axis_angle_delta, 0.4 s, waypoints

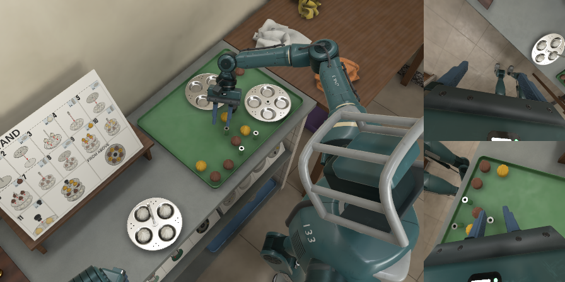R 436 -376 89, -6 58 -81, 99 12 2, 36. L 494 308 303, 0 0 -100, 0 -100 0, 110. Base. Camera 232 401 1292, 15 -49 -86, -96 -28 -1

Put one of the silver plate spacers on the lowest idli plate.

right position: -1.6 -2.4 -2.0; rotation: 0.99 0.17 0.00 1.8
left position: 0.0 0.0 0.0
